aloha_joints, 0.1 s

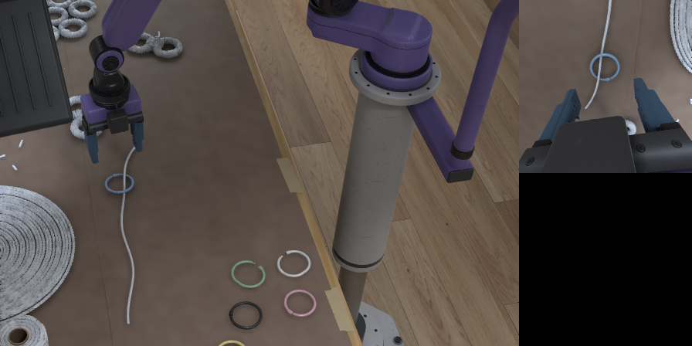R joints 34 -42 50 98 0 31 -92, 512 -22 855, 0 0 -100, 98 17 0, 72. Camera 578 1119 1964, -20 -67 -72, -97 24 5
[0.595, -0.728, 0.874, 1.716, -0.003, 0.549, -1.609, 0.76]

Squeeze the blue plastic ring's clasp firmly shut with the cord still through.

[0.593, -0.726, 0.857, 1.718, -0.003, 0.566, -1.610, 0.76]
